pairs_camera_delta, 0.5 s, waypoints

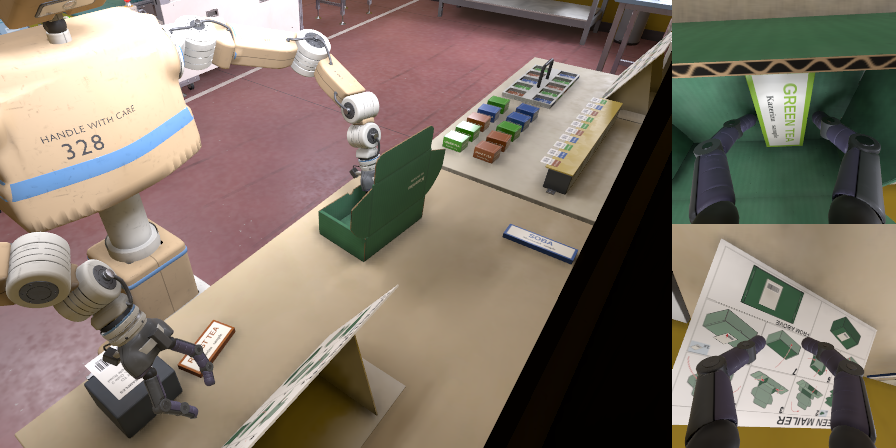R -216 268 735, 56 74 37, 21 -55 81, 42, tips 0 -30 146, 0 29 147. L 132 -23 1296, 26 87 42, 69 -47 55, 66, tips 0 42 146, 0 -41 147. Base. Camera 831, -1 -77 -64

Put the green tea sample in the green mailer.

R: position x=+0 y=+0 z=+0 grip=-1 thumb thumb_x=+0 thumb_y=+0 thumb_z=+0 index index_x=+0 index_y=+0 index_z=+0 | L: position x=+0 y=-16 z=-13 grip=+2 thumb thumb_x=+0 thumb_y=+1 thumb_z=+0 index index_x=+0 index_y=-1 index_z=+0 | base forward=+0 left=+0 turn_left=+0.0
